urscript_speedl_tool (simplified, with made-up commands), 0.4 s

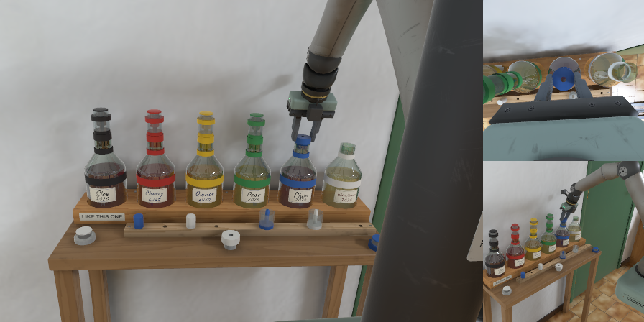R 179 257 896, -4 94 34, 100 0 10, 39. Base. Camera 1228, 2 35 94, 100 -6 0

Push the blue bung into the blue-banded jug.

speedl(in_tool([-0.021, -0.001, 0.055, 0.00, 0.00, 0.00]), a=5)
rq_move(188)
set_base([0.000, 0.000, 0.000])
